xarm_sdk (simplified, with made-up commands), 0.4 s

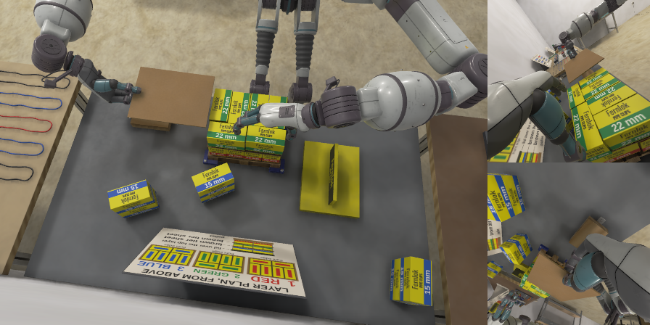R 523 -500 205, 6 100 1, 0 1 -100, 0, tips 22 48 153, 30 68 154, 6 67 154. L 642 -95 222, -1 -23 -97, 3 97 -23, 119, tips 22 20 148, 30 -137 150, 6 -137 151. Camera 1075 -136 1037, -38 -2 -93, -6 100 1
right.set_servo_cartesian([522.5, -499.5, 204.6, -89.4, -0.2, -3.3])
right.set_gripper_position(0)
right.move_thumb(21.8, 47.8, 153.2)
right.move_index(30.2, 67.8, 153.9)
right.move_middle(5.6, 66.6, 154.3)
left.set_servo_cartesian([642.4, -95.0, 222.4, -166.7, 0.1, 178.2])
left.set_gripper_position(850)
left.move_thumb(21.5, 19.6, 147.9)
left.move_index(30.0, -136.7, 149.7)
left.move_middle(5.8, -137.0, 150.7)

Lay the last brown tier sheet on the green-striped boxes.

right.set_servo_cartesian([540.2, -404.4, 217.5, -88.7, -0.2, -3.4])
right.move_thumb(22.5, 60.2, 149.2)
right.move_index(29.7, 61.0, 151.5)
right.move_middle(5.9, 62.1, 152.4)
left.set_servo_cartesian([692.8, -158.9, 225.8, -172.4, 0.3, 191.0])
left.move_thumb(21.5, 20.3, 148.4)
left.move_index(30.0, -137.2, 149.4)
left.move_middle(5.9, -137.2, 150.8)
